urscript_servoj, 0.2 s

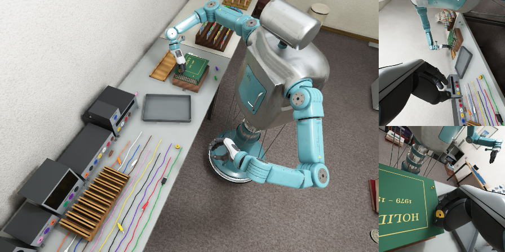R joints 76 74 -88 87 124 -74 -97, 395 -386 129, 0 0 -100, -16 99 0, 17, tips 16 31 124, 24 61 125, 7 64 125. L joints 27 61 -1 107 114 -73 -94, 468 293 301, 60 -33 -73, 25 94 -21, 15, tips 15 -32 125, 24 -62 125, 6 -62 126. Torso joints 326. Base. Camera 730 643 1110, -22 -51 -83, -95 31 5
servoj([1.3350, 1.2948, -1.5342, 1.5265, 2.1634, -1.2897, -1.6929]) # right
rq_move(210) # right
set_thumb([0.016, 0.031, 0.124]) # right
set_index([0.024, 0.061, 0.125]) # right
set_middle([0.007, 0.064, 0.125]) # right
servoj([0.4676, 1.0560, -0.0213, 1.8617, 1.9882, -1.2769, -1.6371]) # left
rq_move(215) # left
set_thumb([0.015, -0.032, 0.125]) # left
set_index([0.024, -0.062, 0.125]) # left
set_middle([0.006, -0.062, 0.126]) # left
set_torso([0.326])
set_base([0.000, 0.000, 0.0000])

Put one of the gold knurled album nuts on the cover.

servoj([1.3161, 1.3342, -1.5316, 1.5713, 2.1645, -1.1992, -1.6056]) # right
rq_move(249) # right
set_thumb([0.016, 0.042, 0.121]) # right
set_index([0.023, 0.056, 0.123]) # right
set_middle([0.006, 0.057, 0.122]) # right
servoj([0.4705, 1.0552, -0.0240, 1.8609, 1.9871, -1.2771, -1.6361]) # left
set_index([0.024, -0.062, 0.126]) # left
set_base([0.000, 0.000, -0.0001])
